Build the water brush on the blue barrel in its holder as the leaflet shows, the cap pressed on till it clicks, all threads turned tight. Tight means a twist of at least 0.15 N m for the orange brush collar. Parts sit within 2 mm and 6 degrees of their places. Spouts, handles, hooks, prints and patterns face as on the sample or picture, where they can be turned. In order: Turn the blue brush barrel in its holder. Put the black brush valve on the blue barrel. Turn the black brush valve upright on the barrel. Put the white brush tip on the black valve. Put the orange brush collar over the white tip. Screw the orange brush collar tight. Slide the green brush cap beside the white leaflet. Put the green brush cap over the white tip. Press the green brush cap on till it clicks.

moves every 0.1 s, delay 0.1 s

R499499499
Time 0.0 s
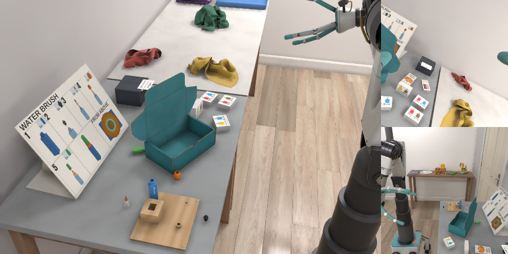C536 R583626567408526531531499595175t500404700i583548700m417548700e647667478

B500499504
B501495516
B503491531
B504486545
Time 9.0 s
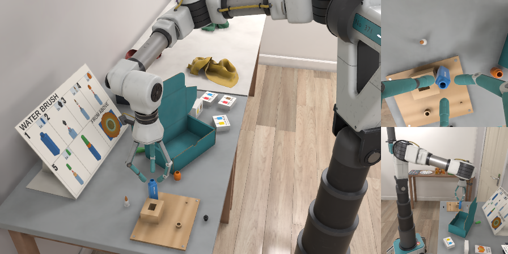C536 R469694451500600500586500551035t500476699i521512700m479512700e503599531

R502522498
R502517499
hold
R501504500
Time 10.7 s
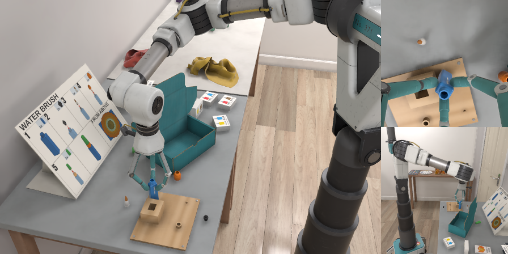C536 R469700451500600500586500551019t500484698i514508699m486508699e503602529

Rm514493495
R501497499t500508498
R501494499
R501490499500499500500i486493495
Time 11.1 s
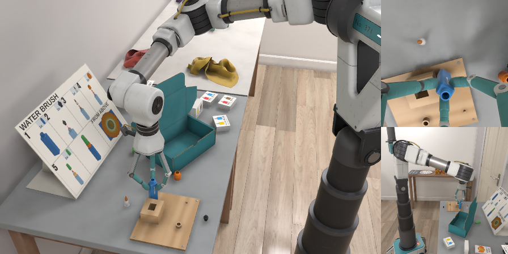C536 R469700451500600500586500551018t500485698i514507699m487507699e503602529

R501486499501498499500
R501482498501495499500
R501478497501492498500
R500476495501487497500
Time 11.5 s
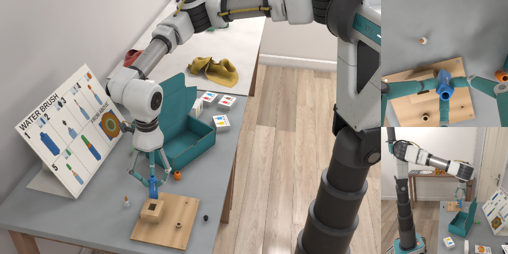C536 R469695451501600500583499555018t500485698i514507699m487507699e502600529

R499476494502483495500
R498478491502480494500e491488487
R497480488501478494500
R497483485501477494500
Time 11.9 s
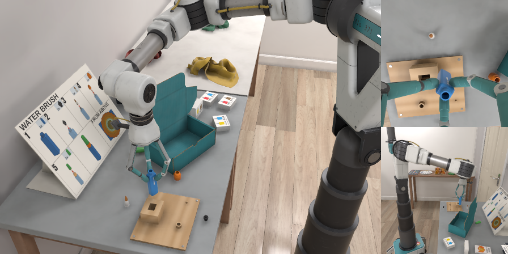C536 R469688449506600503570493571018t500485698i514507699m487507699e500596526

R497485482501477493500
R497489480500477493500
R496493478500477493500
R496499479499477493500
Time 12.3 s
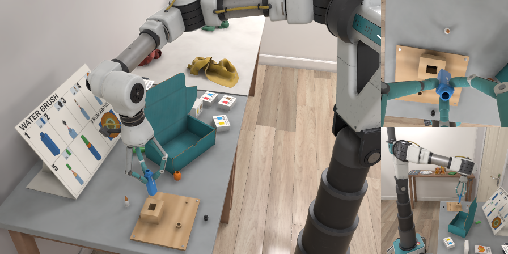C536 R468685443513599506549489586018t500485698i514507699m487507699e496595517

R496504480499478494500i486494495
R498508484499481494500
R498510488499484495500
R499509492499489497500
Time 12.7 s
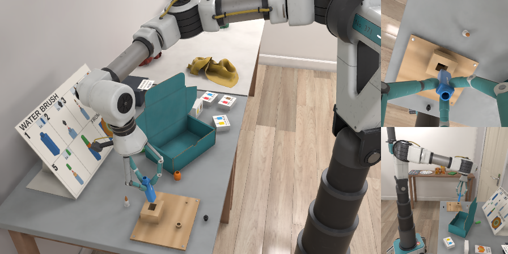C536 R467686438518598508530487595018t500485698i513507699m487507699e495596510

R500507496499493498500
hold
hold
hold
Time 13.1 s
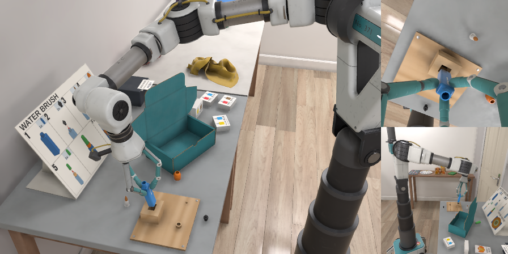C536 R466689437520598508522487597018t500485698i513507699m487507699e494598507

hold
R501501499502500500500
R501504499503500499500
R501506499
R500506499503499499500i485494495m515494495
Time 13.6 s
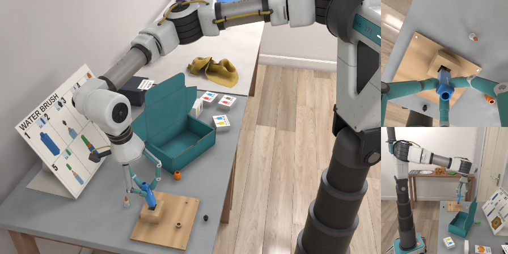C536 R466690437521597510521485597018t500485698i513507699m487507699e494598505

R499505498
R498503497501500501500
R499501497499500503500
R500499498498500505500
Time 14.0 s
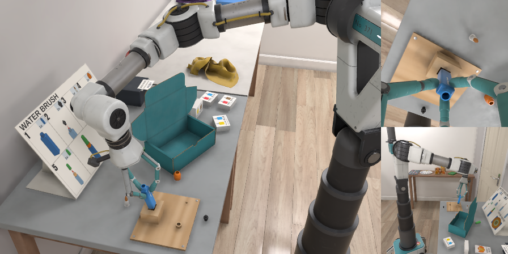C536 R466692436521597512521484596018t500485698i513507699m487508699e494599503

R503499500497500507500
R506499502496500509500
R508499502496500509500
R509500503496500509500
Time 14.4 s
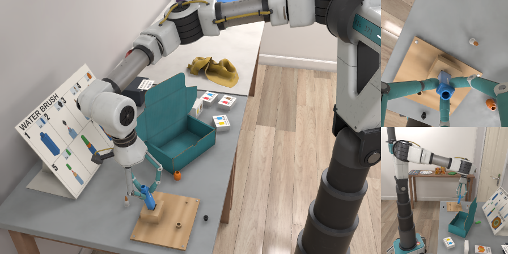C536 R466692437512599508522489597018t500485698i514508699m487508699e495598509

R509501503496500508500
R509502503496500507500
R508502502497500505500
R507501502498500504500
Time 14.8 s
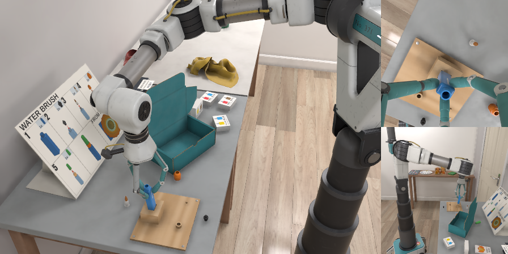C536 R468693437505600505523494597018t500485698i513508699m487508699e496598514

hold
hold
hold
hold
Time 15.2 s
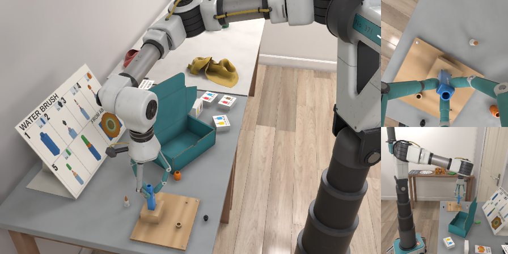C536 R469693438502600503523496597018t500485698i514508699m487508699e497598516

R502501499
R502504500
R502509500
R502513500t500506498i484494494
R502515500
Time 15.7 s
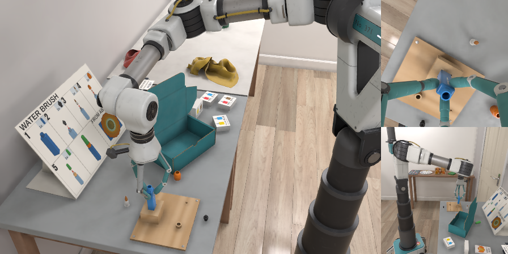C536 R469695438502600503523496597018t500485698i514508699m487508699e497599516

R502515500
R502512500
R502508499
R501503499
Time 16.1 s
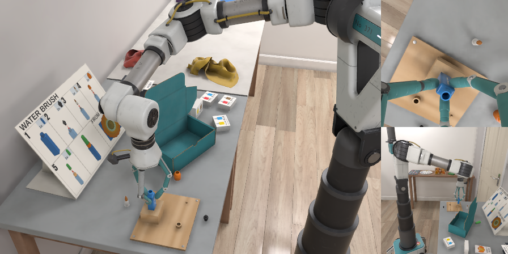C536 R469700438502600503523496597018t500485698i513508699m487508699e497601515

hold
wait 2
Rt500503499i492497497m508497497
Rt500499500i500500501m500500501
R501497499i501500500m499500500
